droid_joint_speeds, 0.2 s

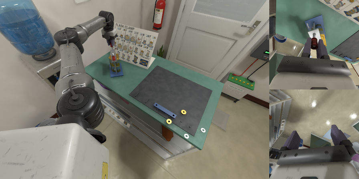R joints 100 62 -89 109 98 -98 47, 479 -335 299, 0 0 -100, 0 -100 0, 94. L joints 87 113 -88 58 -89 89 -169, 85 879 225, 1 2 -100, 92 -40 0, 20. Torso joints 411. Base. Head 83 53. Camera 169 74 672, 7 60 -80, 99 -12 0

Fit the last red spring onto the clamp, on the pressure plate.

[0.00, 0.00, 0.00, 0.00, 0.00, 0.00, 0.00, 0.00, 0.05, -0.01, -0.23, 0.00, 0.08, -0.17, 0.00, 1.00, 0.000, 0.000, 0.000, 0.00, 0.00, 0.00]
